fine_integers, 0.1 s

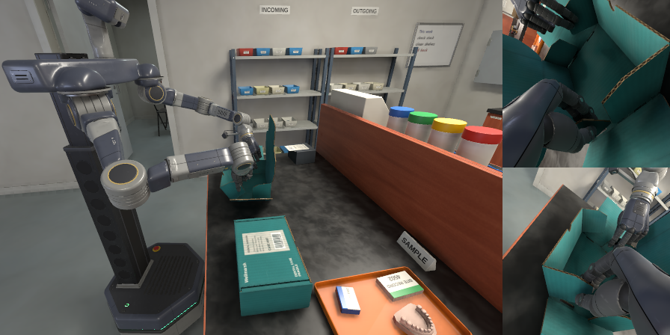R 495 -118 888, -1 14 -99, -5 99 14, 0, tips 15 39 125, 24 54 126, 7 54 126, -10 40 66, -21 39 60. L 553 109 866, 31 2 -95, -8 100 0, 0, tips 15 -40 124, 24 -53 125, 6 -53 124, -10 -43 56, -22 -41 51. Base. Camera 568 -870 1337, -3 90 -44, 100 2 -2
49538,-11769,88754,773,-31260,-2256,0,1529,3910,12535,2385,5414,12583,657,5379,12599,-979,4024,6597,-2122,3884,5962,55262,10891,86567,-1150,28217,156,0,1501,-3962,12382,2400,-5278,12498,592,-5306,12409,-1004,-4273,5573,-2195,-4134,5085,0,0,0

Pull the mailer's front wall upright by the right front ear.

50661,-11770,87794,600,-31071,-3850,0,1628,5518,11881,2283,4880,12308,555,4768,12208,-979,4023,6352,-2072,3931,5717,55320,10942,86309,-1121,28279,192,0,1518,-5172,11935,2204,-4506,12173,575,-4993,12263,-1016,-4298,5561,-2119,-4054,5153,-1,-6,0
